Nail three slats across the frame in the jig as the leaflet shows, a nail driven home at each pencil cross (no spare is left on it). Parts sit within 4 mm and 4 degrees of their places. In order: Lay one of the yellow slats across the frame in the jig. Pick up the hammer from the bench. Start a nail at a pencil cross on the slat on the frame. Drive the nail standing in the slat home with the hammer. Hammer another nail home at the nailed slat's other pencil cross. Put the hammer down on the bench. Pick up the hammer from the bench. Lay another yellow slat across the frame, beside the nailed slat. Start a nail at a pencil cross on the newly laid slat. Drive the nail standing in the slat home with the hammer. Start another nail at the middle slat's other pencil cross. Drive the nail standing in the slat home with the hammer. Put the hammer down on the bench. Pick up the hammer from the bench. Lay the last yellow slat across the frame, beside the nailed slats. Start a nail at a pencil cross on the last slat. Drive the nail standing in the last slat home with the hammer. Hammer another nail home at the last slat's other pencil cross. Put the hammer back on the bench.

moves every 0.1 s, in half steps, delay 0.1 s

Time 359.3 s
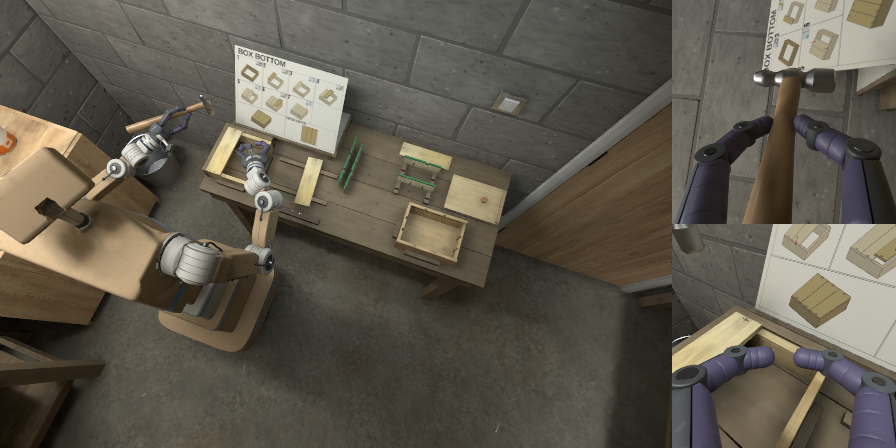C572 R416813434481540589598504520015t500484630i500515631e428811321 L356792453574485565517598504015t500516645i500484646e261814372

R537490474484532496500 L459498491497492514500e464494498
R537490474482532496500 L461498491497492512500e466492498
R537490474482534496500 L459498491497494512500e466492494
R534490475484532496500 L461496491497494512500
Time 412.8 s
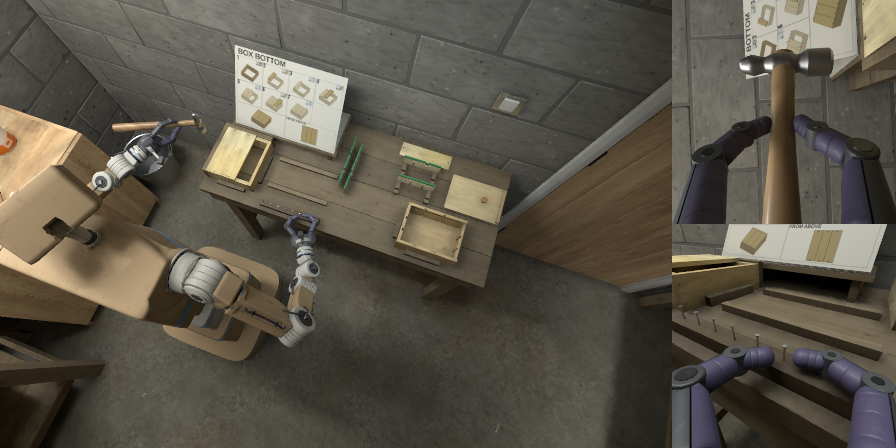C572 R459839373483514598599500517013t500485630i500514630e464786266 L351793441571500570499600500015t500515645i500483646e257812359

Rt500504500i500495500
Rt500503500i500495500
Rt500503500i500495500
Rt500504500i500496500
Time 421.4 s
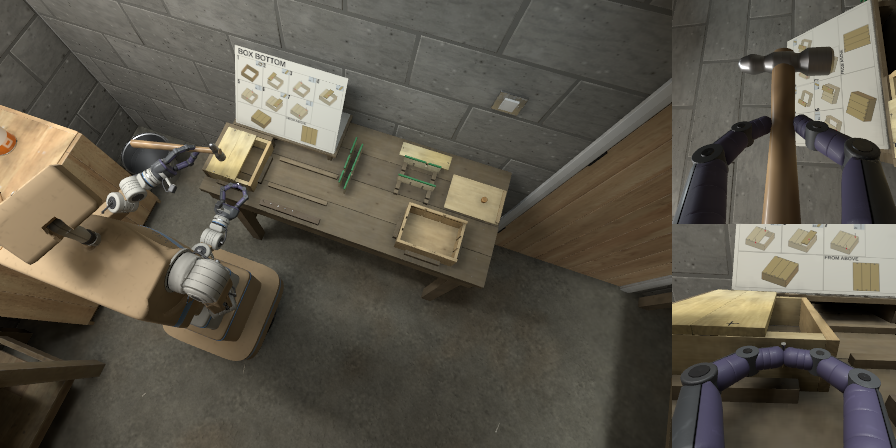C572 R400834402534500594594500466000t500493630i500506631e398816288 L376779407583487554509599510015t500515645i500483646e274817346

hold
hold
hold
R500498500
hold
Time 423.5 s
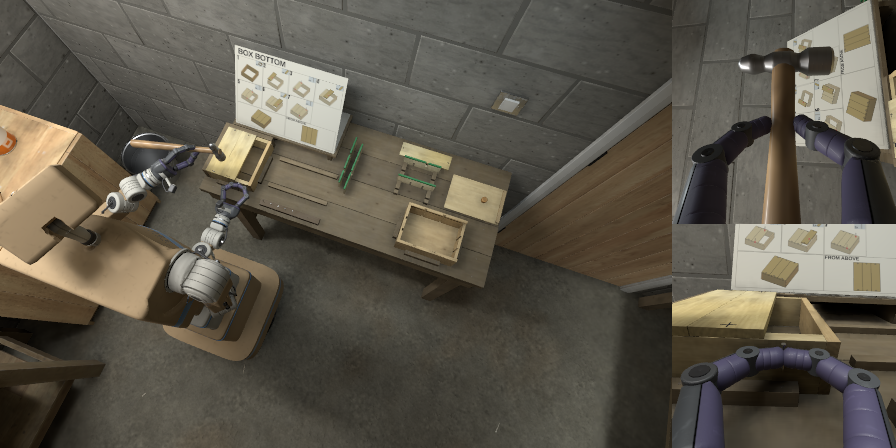C572 R401834403534500594594500466000t500494630i500505630e398816289 L376779407583487554509599510015t500515645i500483646e274817346

R493486486500498500500
R488468489500488500500
R486452497502476500500
R485448505502468498500
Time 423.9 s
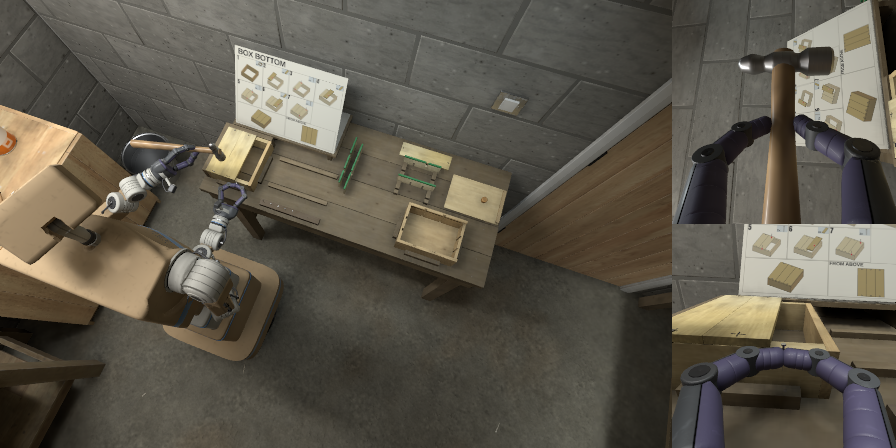C572 R399829401529500596596500471000t500494630i500505630e401816286 L376779407583487554509599510015t500515645i500483646e274817346

R484452509500466498500
R483468512500466500500
R484484515500468500500
R486490517502466500500
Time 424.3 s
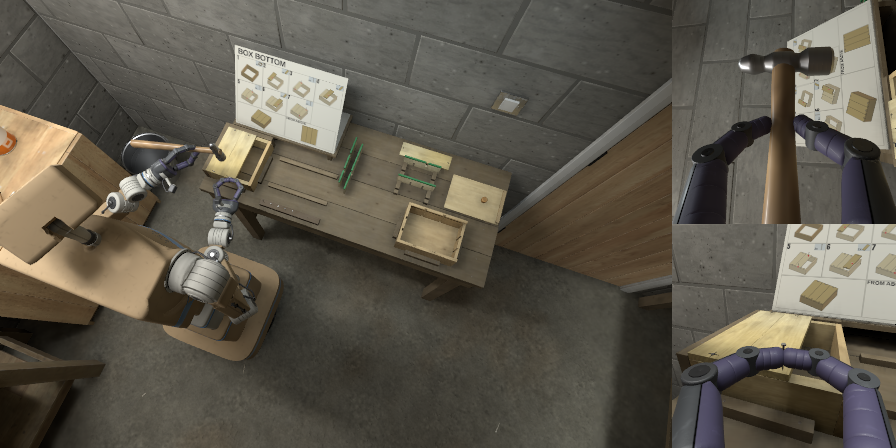C572 R395821404504500600600500496000t500494630i500505630e415817284 L376779407583487554509599510015t500515645i500483646e274817346

R486492517502466500500
R486492517500466500500
R488492518500468500500
R491494510500480500500
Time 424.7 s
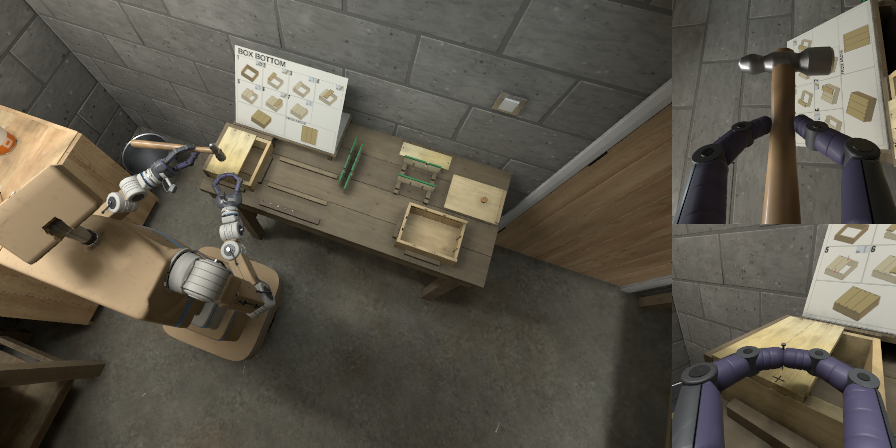C572 R391820408480500598598500520000t500494630i500505630e429815289 L376779407583487554509599510015t500515645i500483646e274817346

hold
hold
hold
hold
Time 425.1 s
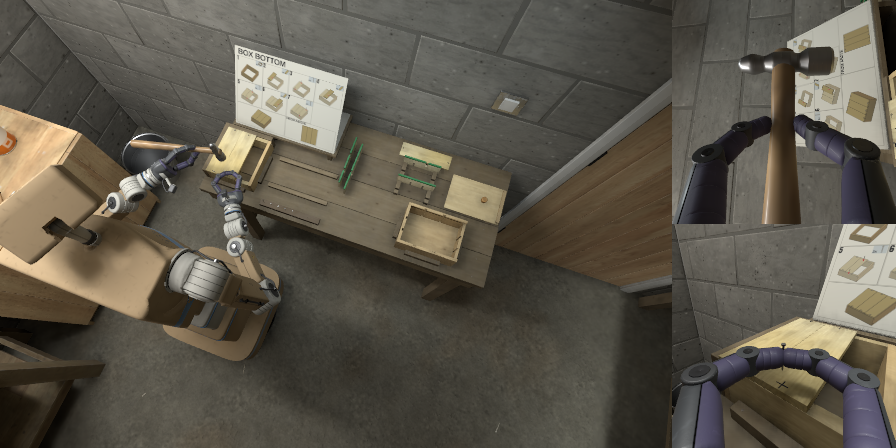C572 R390820409474500597597500526000t500494630i500505630e433814291 L376779407583487554509599510015t500515645i500483646e274817346

R500498500
hold
R498502498
R499510496
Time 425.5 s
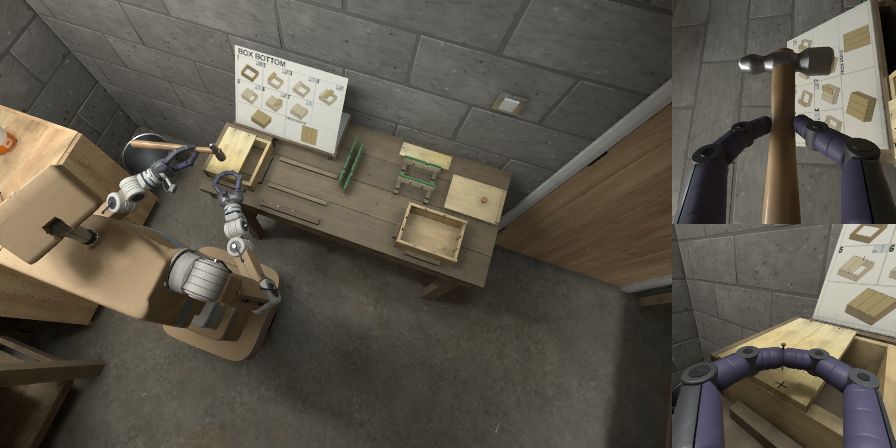C572 R390820409474500597597500526000t500494630i500505630e433814291 L376779407583487554509599510015t500515645i500483646e274817346

R499514496
R498512498
R498510498
R500506498
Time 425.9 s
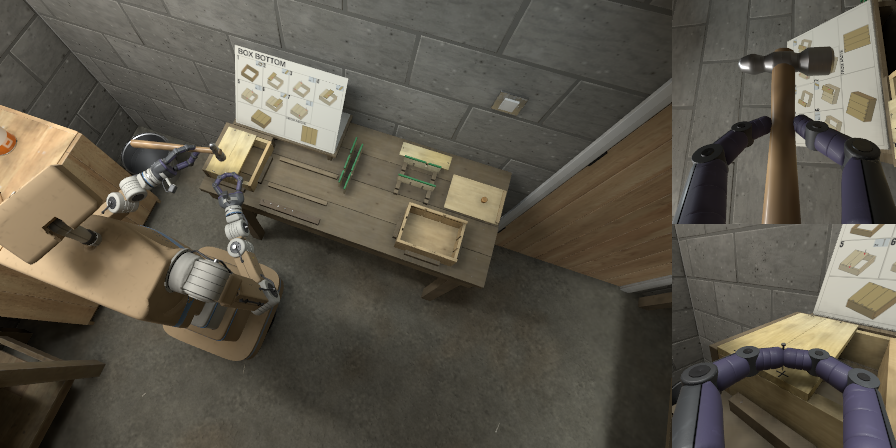C572 R390823409474500597597500526000t500494630i500505630e433814291 L376779407583487554509599510015t500515645i500483646e274817346

R500506498
R498506498
R498506498
hold
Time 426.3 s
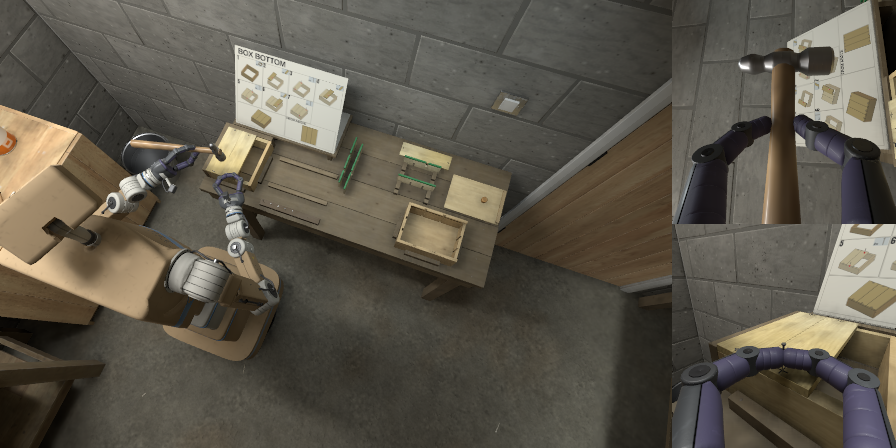C572 R390824408475499597597500525000t500494630i500505630e432814291 L376779407583487554509599510015t500515645i500483646e274817346

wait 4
L498496500
hold
hold
hold
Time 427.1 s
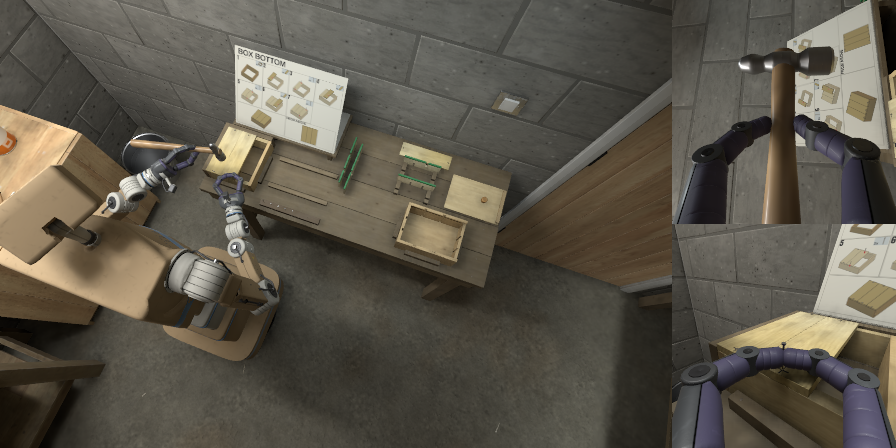C572 R390824409475499597597500525000t500493630i500505630e432814291 L376779407583487554509599510015t500515645i500483646e274817347

R500506498e507498506
R500508498
hold
R498510498
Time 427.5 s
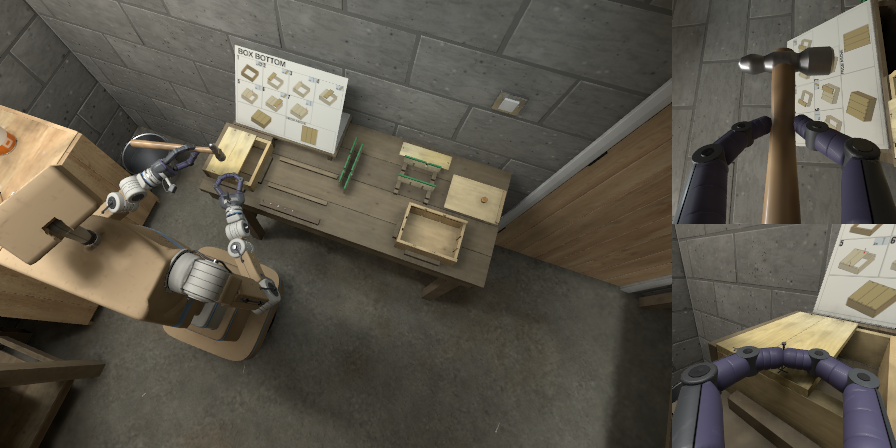C572 R390824409475499597597500525000t500493630i500505630e433814292 L376779407583487554509599510015t500515645i500483646e274817347

hold
hold
hold
R498508498 L487500503497500495500
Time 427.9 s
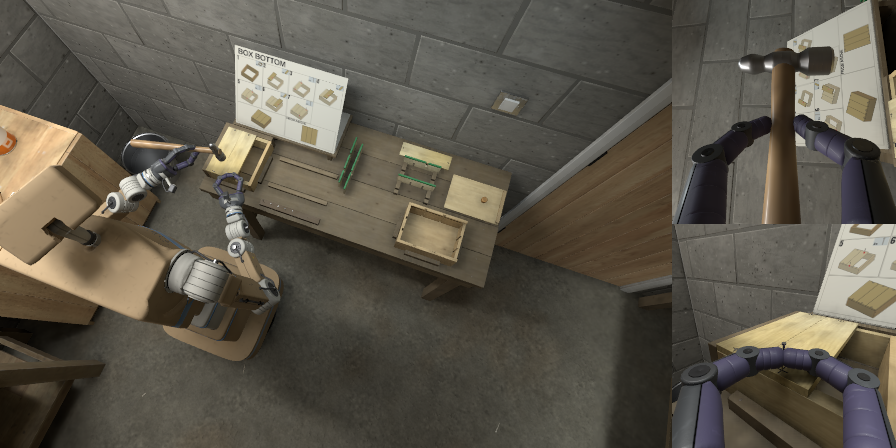C572 R390824409475499597597500525000t500493630i500505630e433814292 L376779407583487554509599510015t500515645i500483646e274817347

R498506498 L478506507495502493500
R498504498
L494498501
hold
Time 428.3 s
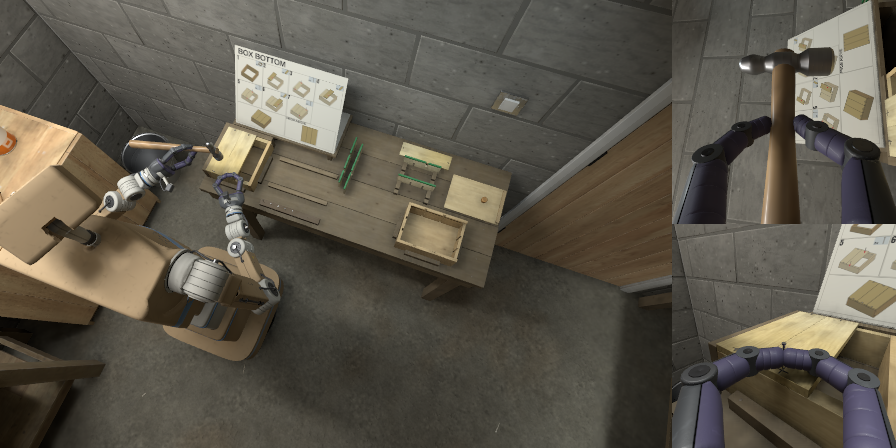C572 R390824409475499597597500525000t500493630i500505630e433814292 L373780408584486553512599507015t500515645i500483646e270817347

hold
L494634501501500531500
Ri500496499 L489728504502500556500
L494554499501500513500
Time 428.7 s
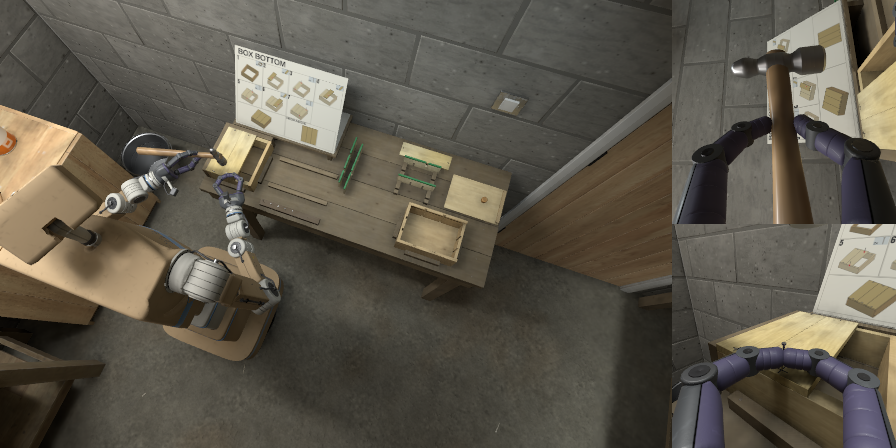C572 R390824409475499597597500525000t500493630i500505630e433814292 L373800409585499553496600508015t500516645i500484645e267816346

Ri500495497 L507326495497500458500
L508318494497500458500t500471484i500534481
L501422494
hold
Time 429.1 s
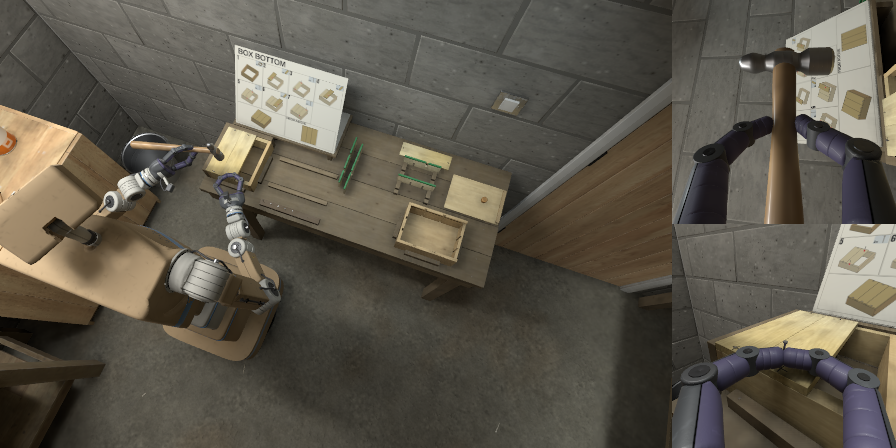C572 R391824409475499597597500525000t500493630i500505631e433814292 L373780408584487553512599507015t500516645i500484645e270817347

Lt500473485i500536478
Li500538477
L498498498500500498500
hold
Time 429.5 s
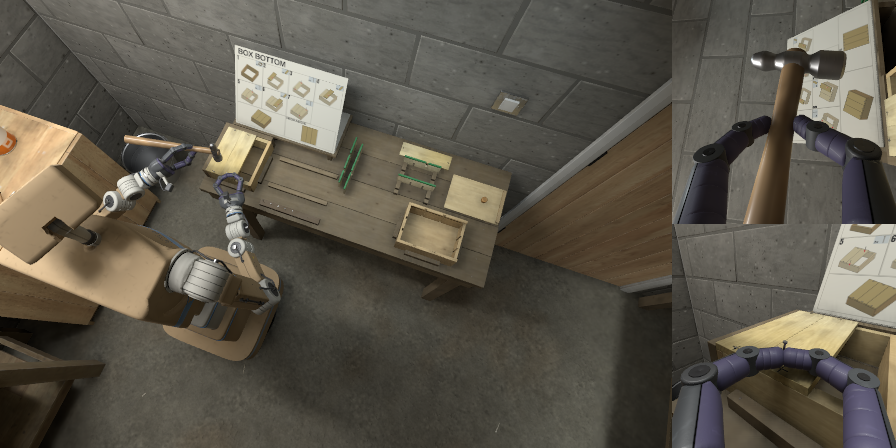C572 R390824409475499597597500525000t500493630i500505631e433814292 L373780408584486553512599507015t500515644i500483647e270817347

L498496498
hold
R497502497
hold
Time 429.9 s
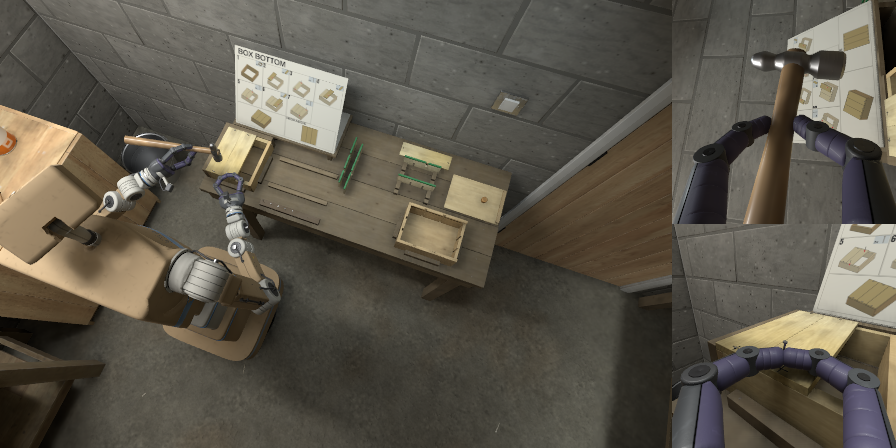C572 R390824409475499597597500525000t500493630i500505631e433814292 L373780408584486553512599507015t500515644i500483647e270817347

hold
R497502497
hold
Lt500474487i500538476
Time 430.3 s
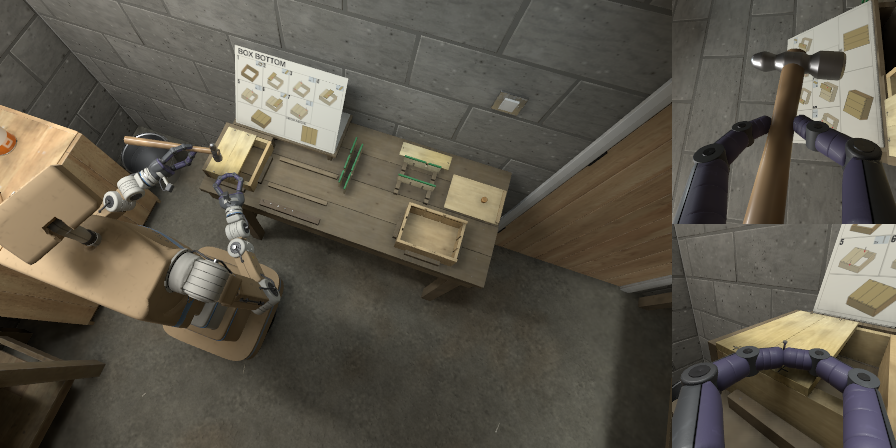C572 R390824409475499597597500525000t500493630i500505631e433814292 L373780408584486553512599507015t500515644i500483647e270817347

hold
hold
R497502497499498494500 L507498495504502484500
R497502497501500488500 L512498491508504473500
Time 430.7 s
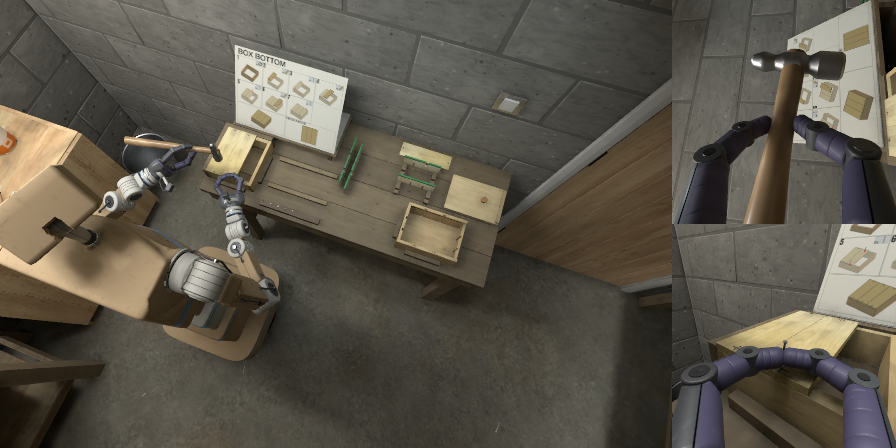C572 R390824409475499597597500525000t500493630i500505631e433814292 L373780408583485553513599507015t500515645i500483646e270817347

R497502497502500490500 L508498492507504479500
hold
hold
hold
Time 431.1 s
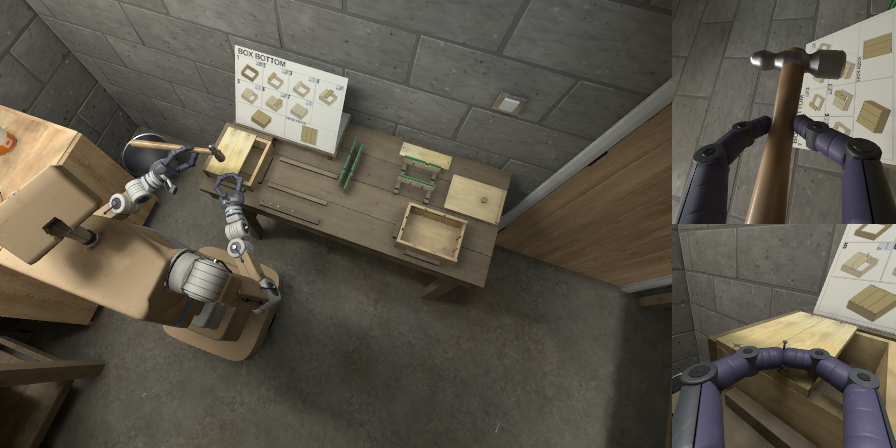C572 R390824409474499597596494526000t500493630i500505631e433814292 L375780407582474550525596510015t500515645i500483646e271817345

L487634501501498533500
L479726503500498555500
L490550498499500512500
L515324495499502459500
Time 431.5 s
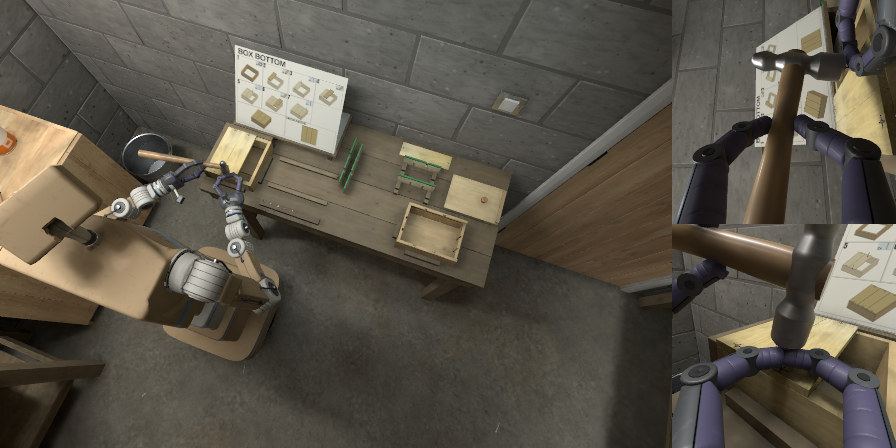C572 R390824409474499597596494526000t500493630i500505631e433814292 L372808408586492551502599511015t500517646i500485645e264816343

R503502497 L518320494499500459500i500535480
L505426495500500482500
R498502498 L497488497
L496496499500500498500
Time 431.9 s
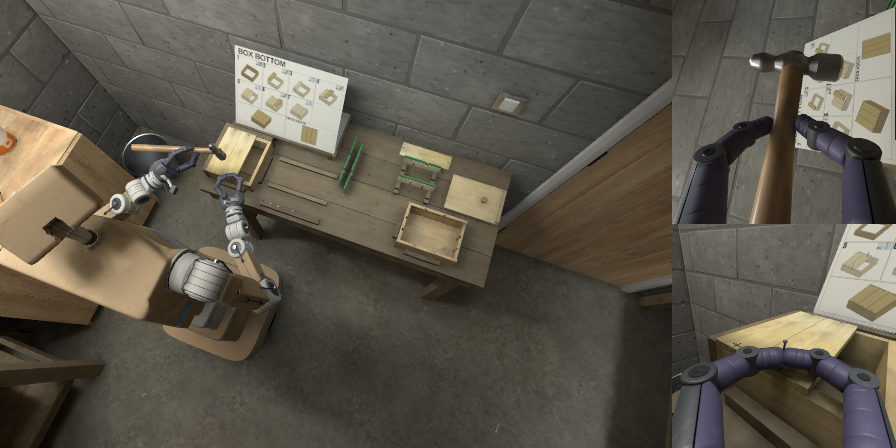C572 R390825408474499597596494526000t500493630i500505631e433814292 L375780407582474551524596510016t500517645i500484646e271817344

hold
hold
L496496501493500503500
L493496503487500503500
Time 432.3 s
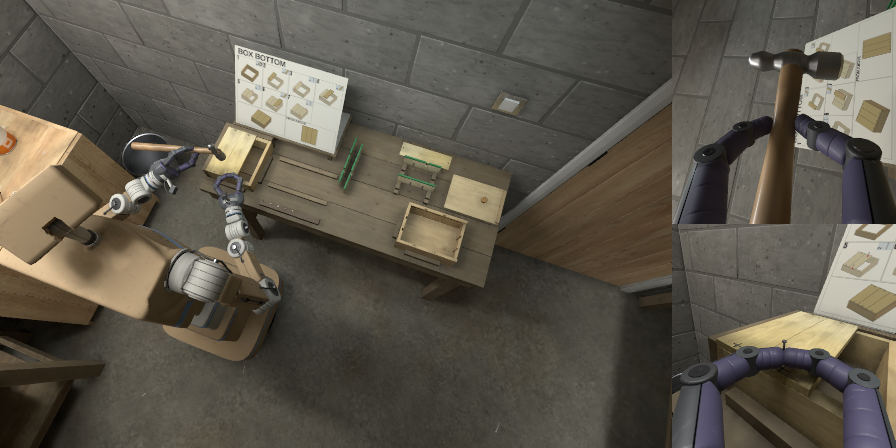C572 R390825409474499597596494526000t500493630i500505631e433814292 L375780407582475551524597509016t500517645i500484646e271817344

L494496501491500502500
hold
hold
hold
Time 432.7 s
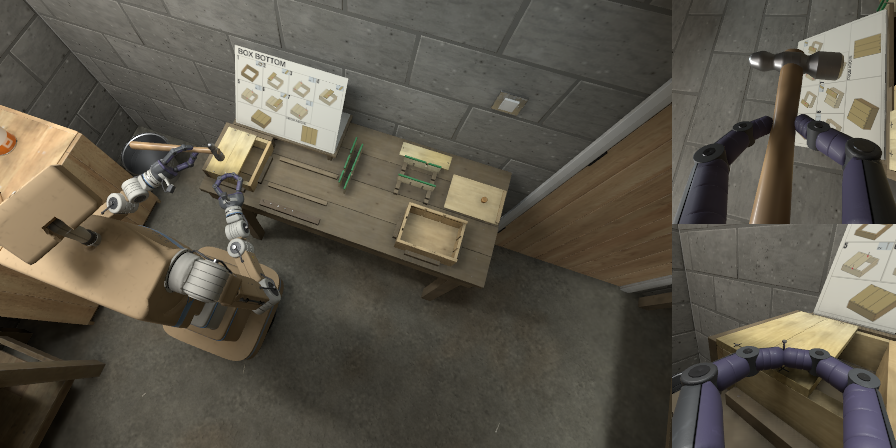C572 R390825409474499597596494526000t500493630i500505631e433814292 L374780408583479552522598504016t500517645i500484646e271817345

L491632502503500531500
L485726505504500554500
L492548500499500512500
L512324494497500460500i500539476e540506515
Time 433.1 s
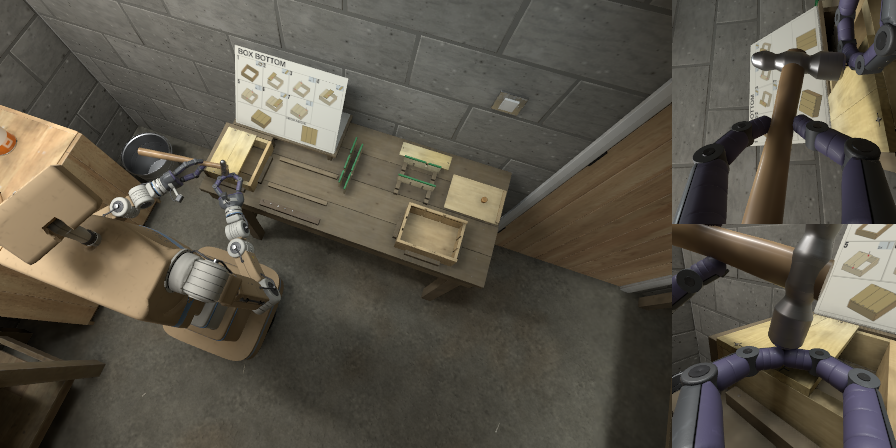C572 R390825409474500597596494526000t500493630i500505631e433814292 L372808409585497552500600506015t500516645i500484646e264816343

L512318492497500458500t500472485i500536478
L503432495
hold
L498494500501500496500
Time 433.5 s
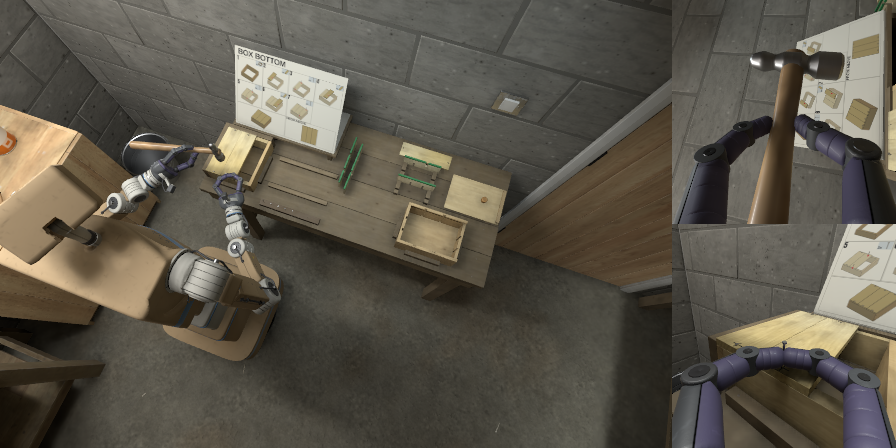C572 R390825409474499597596494526000t500493630i500505631e433814292 L374780408583480552521598504015t500516645i500484646e270817345

hold
L498496498
hold
Rt500502499i500494496 L495498497
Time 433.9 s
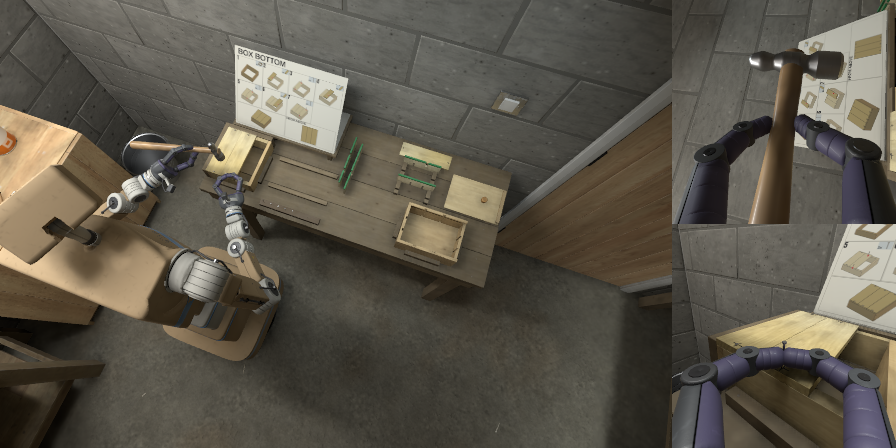C572 R390825408474499597596494526000t500493630i500505631e433814292 L374780408583479552522597504015t500516645i500484646e270817345

R498502498 L493500496501500496500
L493500496
hold
hold
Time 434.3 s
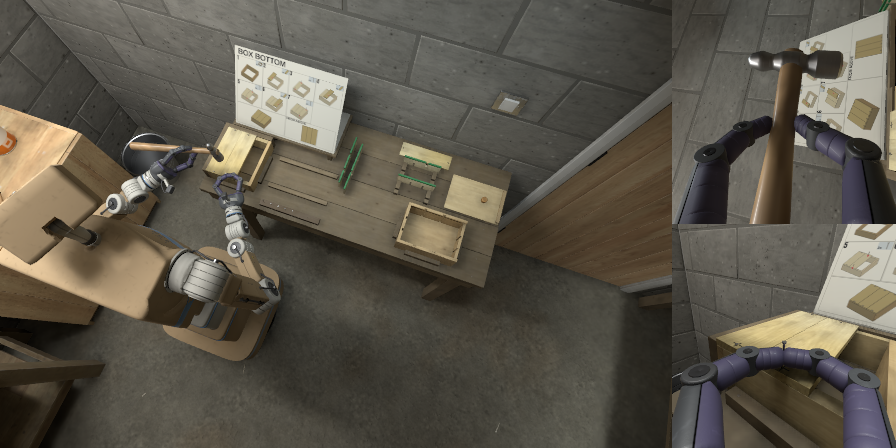C572 R390825408474499597596494526000t500493630i500505631e433814292 L373781407583478552523597504015t500516645i500484646e269817345

hold
L494632501501500533500
L489726504502500556500
R498502498 L494556499501500513500
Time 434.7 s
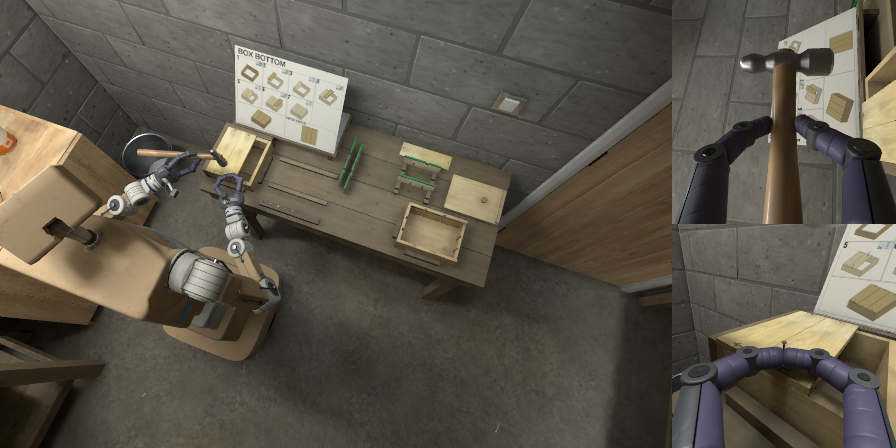C572 R390825408474499597596494526000t500493630i500505631e433814292 L372801408585492552507600504015t500516645i500484646e266816344

L507324495499500459500t500475487i500539476
L508320494499500459500t500472486i500536478
L501428494498500481500
hold
